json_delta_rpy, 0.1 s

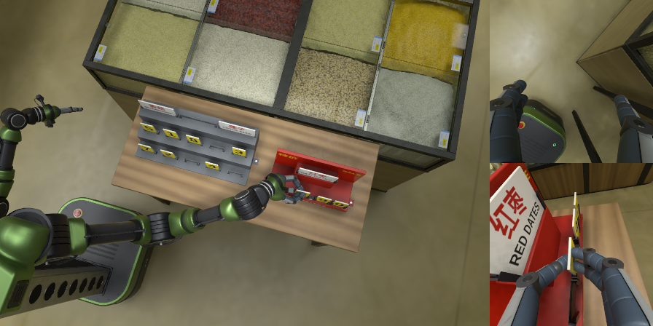R 443 -869 889, 18 -74 -65, -98 -13 -12, 0, tips 0 -8 145, 12 7 146, -12 7 146. L 531 159 661, 28 -1 -96, 59 -78 18, 126, tips 0 75 145, 12 -74 147, -12 -74 147. Base. Camera 191 -761 2210, 22 8 -97, 27 -96 -1

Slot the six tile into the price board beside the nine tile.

{"right": {"position": {"x": 0.0, "y": 0.3, "z": -2.5}}}
